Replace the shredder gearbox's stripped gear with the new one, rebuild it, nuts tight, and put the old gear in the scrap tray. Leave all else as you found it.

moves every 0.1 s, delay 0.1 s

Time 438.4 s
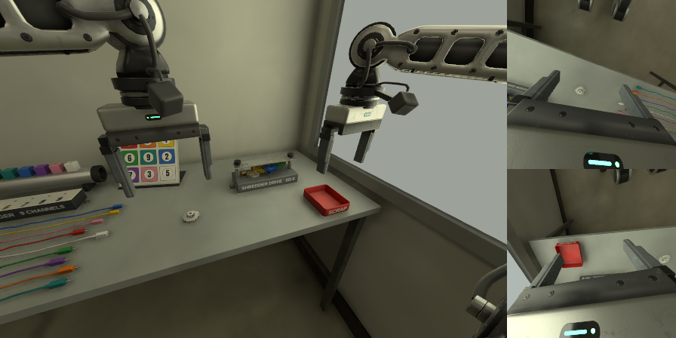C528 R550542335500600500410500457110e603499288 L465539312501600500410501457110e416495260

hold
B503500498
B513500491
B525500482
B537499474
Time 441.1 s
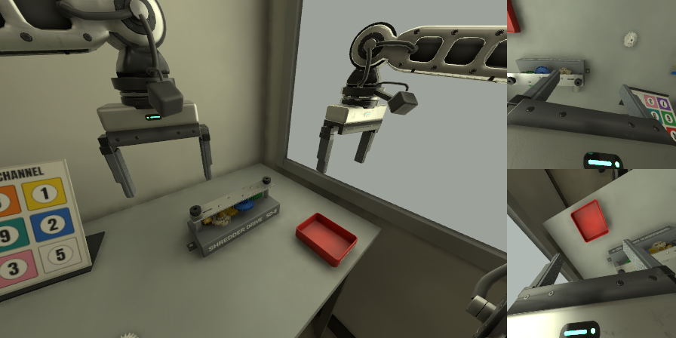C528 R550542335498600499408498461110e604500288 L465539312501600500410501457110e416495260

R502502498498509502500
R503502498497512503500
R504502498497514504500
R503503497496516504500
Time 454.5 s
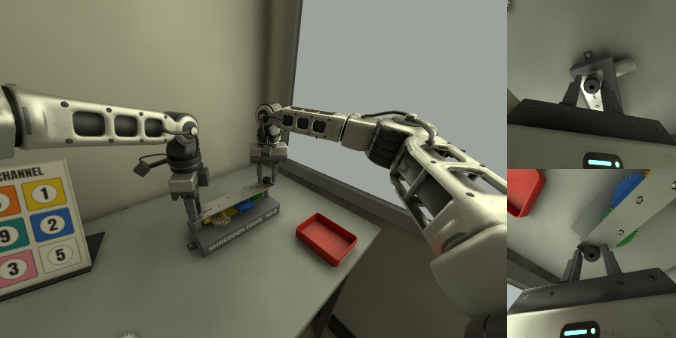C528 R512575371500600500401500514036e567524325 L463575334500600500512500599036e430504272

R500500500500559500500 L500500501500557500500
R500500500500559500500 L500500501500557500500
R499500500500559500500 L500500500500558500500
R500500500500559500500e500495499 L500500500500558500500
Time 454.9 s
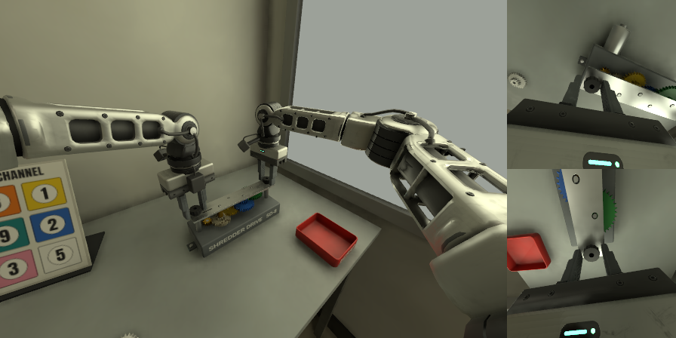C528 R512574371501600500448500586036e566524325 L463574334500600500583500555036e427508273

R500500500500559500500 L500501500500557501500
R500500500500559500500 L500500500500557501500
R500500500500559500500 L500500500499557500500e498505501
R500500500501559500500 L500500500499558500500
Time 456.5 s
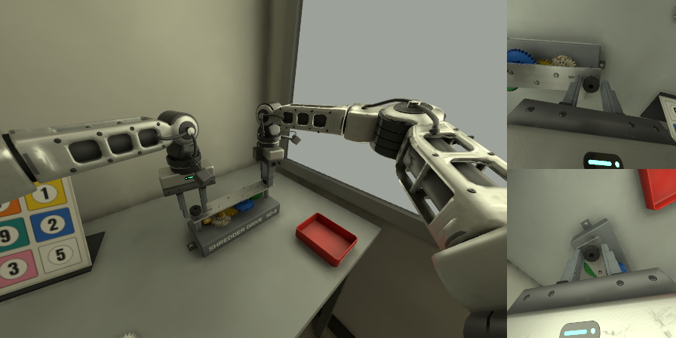C528 R512575371500600500513500401036e566518324 L463575334501600500404501474036e422520274

R500500500500555500500 L500500500500554500500
R500500500500535500500 L500500500499533500500
L500500500500512501500
R500500500500502500500
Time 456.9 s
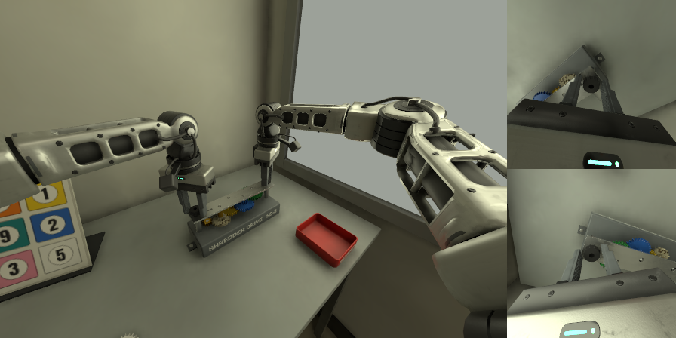C528 R512575371500600500460500408036e566518324 L463575334500600500403500525036e422521275

hold
hold
R500500500500498500464 L500500500500498500464
R500500500500493500500 L500500500500492500500
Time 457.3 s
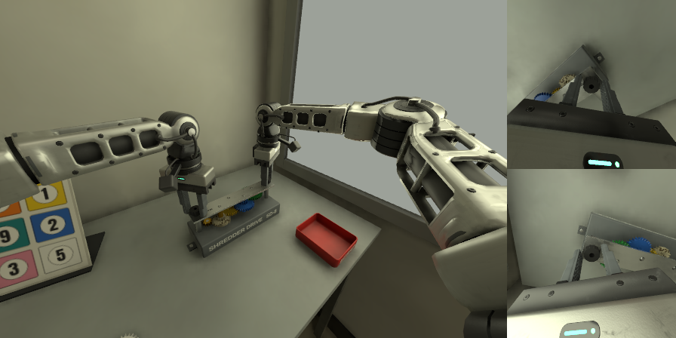C528 R512575371500600500461500408031e566518324 L463575334500600500403500524034e422521275

R500500500500473500500e499499500 L500500500500473500500
R500500500500452500500 L500500500500454499500
R500500500500443500500 L500500500500445499500
R500500500500441500500 L500500500500443500500
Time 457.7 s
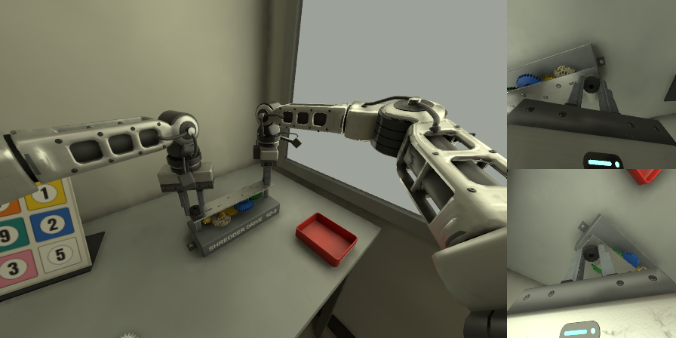C528 R511574371500600500520500402026e566518324 L463575334500600500406500466026e422519275

R500500500500440500500 L500500500501442500500
R500500500500441500500 L500500500501442500500e501492498
R500500500500441500500 L500500500501443500500
R500500500500441500500e501502500 L499500500501443500500
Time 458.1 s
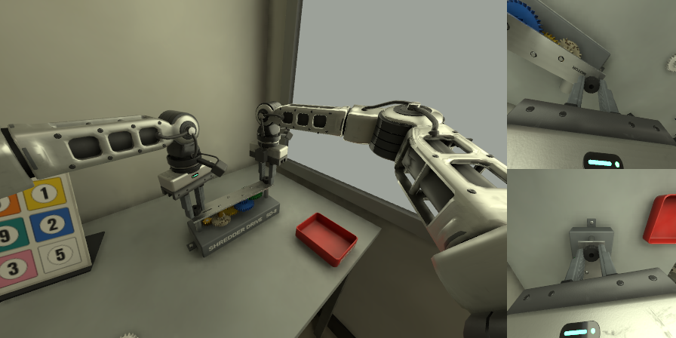C528 R511574371500600500589500454026e566520324 L463574334500600500465500406026e423517274

R500500500500441500500 L499500500501443500500
R500500500500441500500 L499500500501442500500
R500500500500440500500 L499500500501442500500
R500500500500440500500e500500500 L499500500501443500500
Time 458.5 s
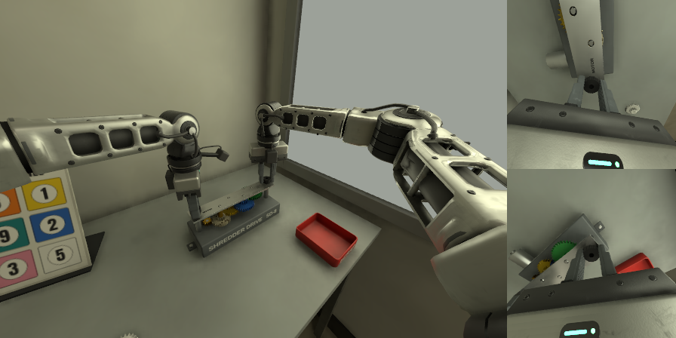C528 R511574371500600500591500541026e567521324 L463574334500600500548500412026e424515274

R500500500500441500500 L499500500501443501500
R500500500500441500500 L499500499501442501500e504489498
R500500500500441500500 L499500499501442501500
R500500500500441500500 L499500499501443501500
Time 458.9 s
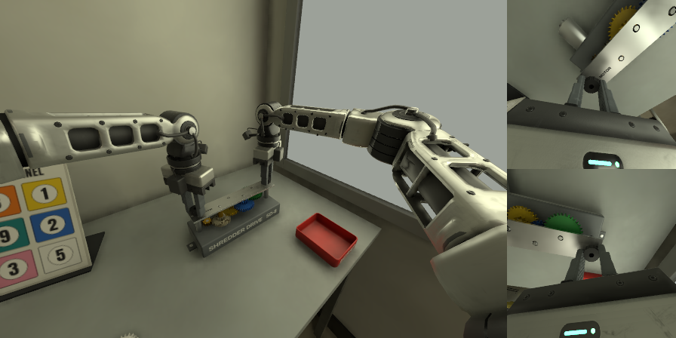C528 R511574371500600500526500597026e566522324 L463575335501600500598499480026e426511273

R500500500500441500500 L499500499500443501500
R500500500500441500500 L499500499500443501500
R500500500500441500500 L500500499500442501500
R500500500500441500500e500500500 L500500499500442501500
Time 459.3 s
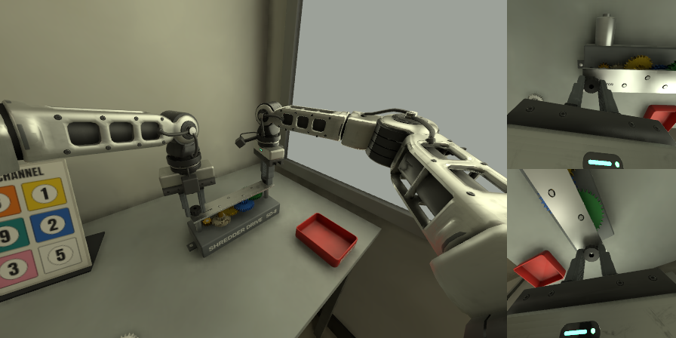C528 R512574371500600500442500581026e567524325 L463574335500600500579500562026e427508273

R500500500500440500500 L500500499500443501500e509489498
R500500500500440500500 L500500499500443501500
R500500500500441500500 L500500499500443501500
R500500500500441500500 L500500499500443500500
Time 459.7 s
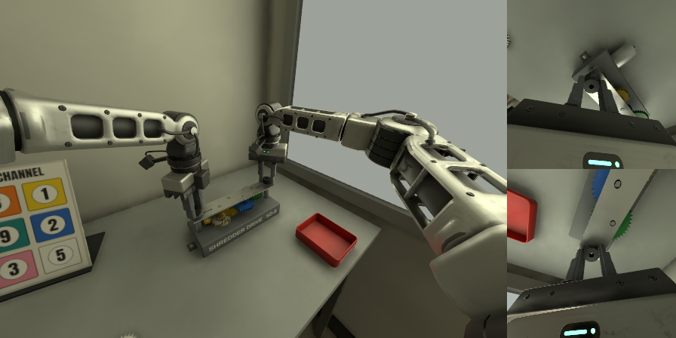C528 R512574371500600500400500505026e567524325 L463575335500600500504500600026e431504272

R500500500500441500500 L500500499500442500500
R500500500500445500500 L500500499500446500500
R500500500500465500500 L500500500500467500500
L500500500500488500500
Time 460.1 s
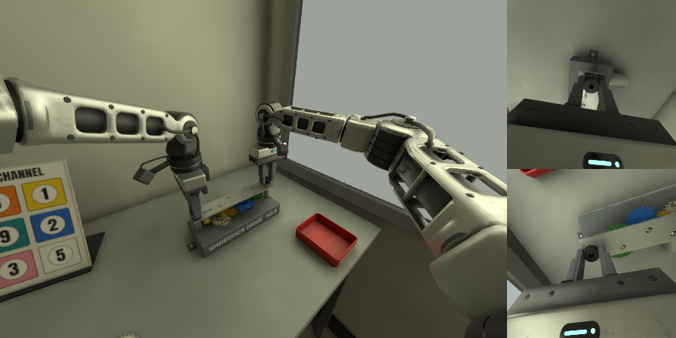C528 R511574371500600500423500437026e567526325 L463574334500600500438500578026e433502271

R500500500500498500500
hold
hold
R500500500500502500510 L500500500500502500510
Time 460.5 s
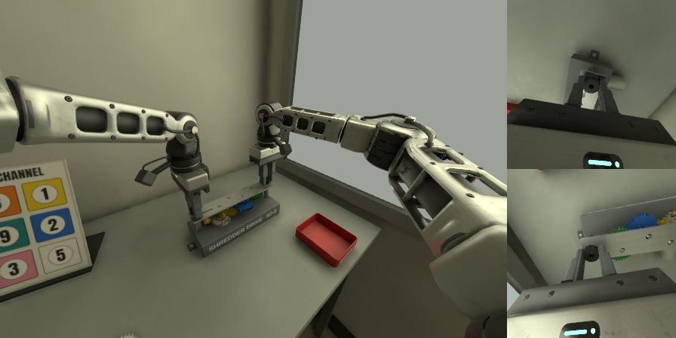C528 R512574371500600500424500435026e567526325 L463574334500600500436500577026e433502271

R500500500500507500500 L500500500500508500500
R500500500500527500500e500496499 L500500500500527500500
R500500500500548500500 L500500500500546500500
R500500500500557500500 L500500500500555500500e494505501
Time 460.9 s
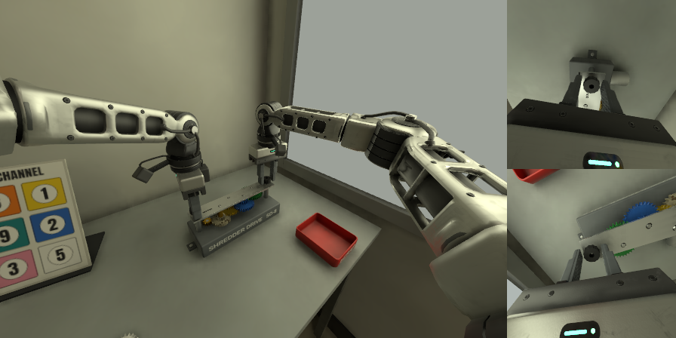C528 R512574371500600500409500460036e567525325 L463574334500600500460500592036e433502271

R500500500500559500500 L500500500500557500500
R500500500500559500500 L500500500499558500500
R500500500500559500500 L499501500499558500500
R500500500500559500500 L500500500500557500500
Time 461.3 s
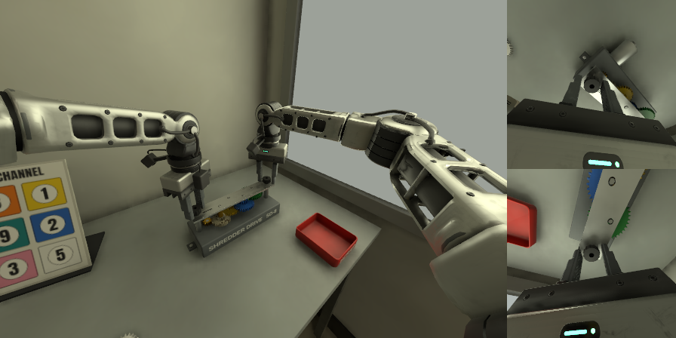C528 R512574371500600500416500555036e567524325 L463574334500600499553501585036e429507272

R500500500500559500500e500495499 L500500500500557500500
R500500500500559500500 L500500500500558500500
R500500500500559500500 L500500500500558500500
R500500500500559500500 L500500500500557500500
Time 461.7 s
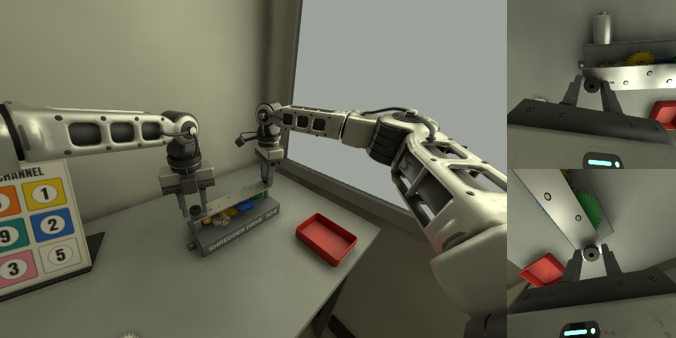C528 R512574371500600500479500598036e566523325 L463574334500600500597500525036e427509273

R500500500500559500500 L500500500500557500500
R500500500500559500500 L500500500500557500500
R500500500500559500500e500495499 L500500500500557500500
R500500500500560500500 L500500500499558500500
